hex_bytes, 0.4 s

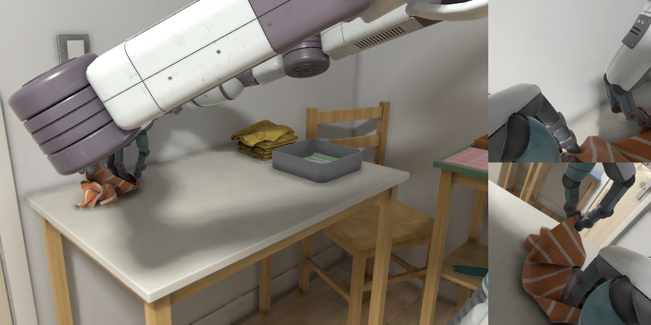R -322 414 1196, 0 100 0, -79 0 -61, 16, tips 22 40 152, 30 75 154, 6 78 154. L -390 348 1057, -8 99 7, 76 11 -64, 0, tips 21 -51 151, 30 -67 154, 6 -66 152. Camera 439, 0 30 95, 100 0 0

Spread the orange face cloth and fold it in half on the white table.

8027E27EC800800800EA58008387F68007D98068007D3801800800800800800800FFF800800800800800800800800800
